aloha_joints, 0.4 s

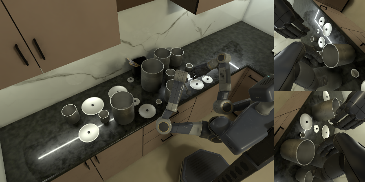R joints -66 96 51 88 -58 -110 -101, 485 24 368, 45 -18 -87, 11 98 -15, 34, tips 15 22 124, 21 71 125, 4 72 126, -12 72 122, -28 74 109. L joints 51 93 -46 95 97 -95 -47, 486 200 368, 46 17 -87, -10 98 14, 34, tips 15 -22 124, 21 -71 126, 4 -72 125, -12 -72 122, -27 -74 109. Torso joints 563. Base. Camera -151 823 1321, 58 -28 -77, -46 -89 -2
[0.884, 1.617, -0.797, 1.653, 1.695, -1.661, -0.826, 0.35, 0.015, -0.022, 0.124, 0.021, -0.071, 0.126, 0.004, -0.072, 0.125, -0.012, -0.072, 0.122, -0.027, -0.074, 0.109, -1.157, 1.681, 0.898, 1.539, -1.006, -1.923, -1.770, 0.36, 0.015, 0.022, 0.124, 0.021, 0.071, 0.125, 0.004, 0.072, 0.126, -0.012, 0.072, 0.122, -0.028, 0.074, 0.109, 0.563, 0.000, 0.000, 0.000]

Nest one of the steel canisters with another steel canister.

[0.876, 1.618, -0.796, 1.652, 1.698, -1.665, -0.848, 0.35, 0.015, -0.022, 0.124, 0.021, -0.071, 0.126, 0.004, -0.072, 0.125, -0.012, -0.072, 0.122, -0.027, -0.074, 0.109, -1.156, 1.681, 0.898, 1.535, -0.998, -1.929, -1.790, 0.36, 0.015, 0.022, 0.125, 0.021, 0.072, 0.125, 0.004, 0.071, 0.126, -0.012, 0.072, 0.122, -0.027, 0.075, 0.110, 0.563, 0.000, 0.000, 0.000]
